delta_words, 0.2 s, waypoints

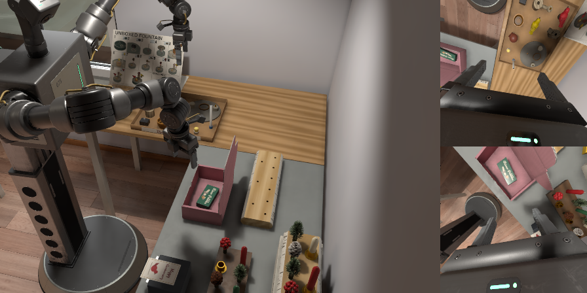R -98 895 962, 9 99 11, 77 0 -63, 77. L -144 821 1537, 1 100 0, 15 0 99, 110. Base. Camera 1229, 2 66 75, 100 -2 0

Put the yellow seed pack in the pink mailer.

R right 5 down 3 near 1 tipaway 0 L right 6 down 2 near 1 tipaway 0 B541500497
